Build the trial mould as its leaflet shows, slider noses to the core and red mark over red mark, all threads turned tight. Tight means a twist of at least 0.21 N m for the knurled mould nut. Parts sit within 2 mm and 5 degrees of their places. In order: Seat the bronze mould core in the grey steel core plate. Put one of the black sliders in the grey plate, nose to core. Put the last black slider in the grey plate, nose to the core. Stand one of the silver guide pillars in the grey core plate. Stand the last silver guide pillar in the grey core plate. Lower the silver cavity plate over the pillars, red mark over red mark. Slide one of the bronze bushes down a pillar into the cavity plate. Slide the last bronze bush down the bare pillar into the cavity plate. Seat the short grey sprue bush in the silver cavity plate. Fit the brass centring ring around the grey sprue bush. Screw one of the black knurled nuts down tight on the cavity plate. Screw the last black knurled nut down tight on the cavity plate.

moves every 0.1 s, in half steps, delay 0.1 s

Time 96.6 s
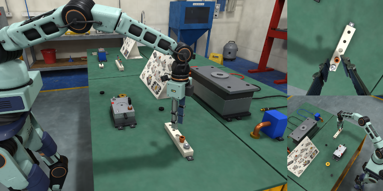C526 R532609413502600496559501581038e449511412

R513524491
R503512497
R500504500
R500500500500500500500
hold
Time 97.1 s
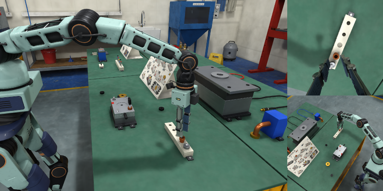C526 R537616409503600495562502578038e452518412

hold
hold
hold
R501508504
R502518506499498498500
R502532506
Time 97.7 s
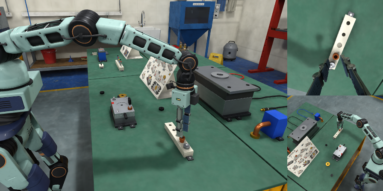C526 R538617409504600495562501578038e452519413

R500540503500500497500
R500536500500500497500
R502524499
R500512500
hold
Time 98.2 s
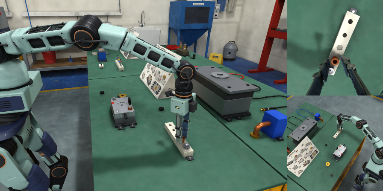C526 R538625410505600495562501579038e453523413

hold
hold
R500500500500500500462
hold
hold
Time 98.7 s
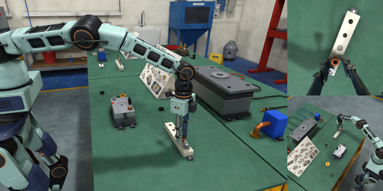C526 R538625410505600495562501579033e453522413

hold
hold
hold
R500498500
R501490502
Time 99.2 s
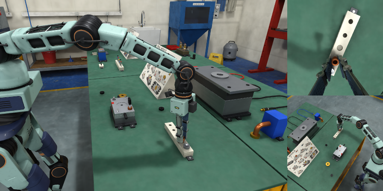C526 R538625410505600495562501579022e453522413

R500480500
R493470498
R485462497
R465454509500496500500
R444452524498490501500e467410486
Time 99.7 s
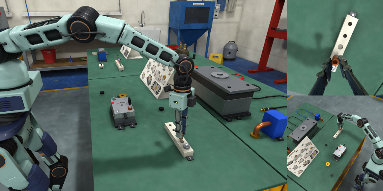C526 R536619410506600495562501579022e451516412

R423456543498478501500e457400490
R408460562501464502500
R400468571501456502500
R398476578500454503500
R401484581500452503500
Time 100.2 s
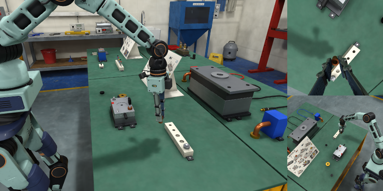C526 R513607424508600496537501593022e439489411

R400488587500452503500
R402490588500452503500
R406492587500452503500e466464516
R406494587503452503500
R406496590503452503500
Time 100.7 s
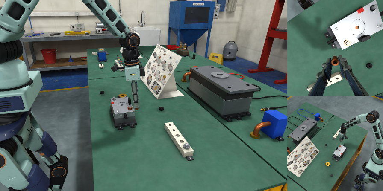C526 R487604448508600499492502600022e427474417

R408496593501452502500
R411500593500454500500
R419500589501460502500
R429502586501468502500
R446502576500482503500e502500536
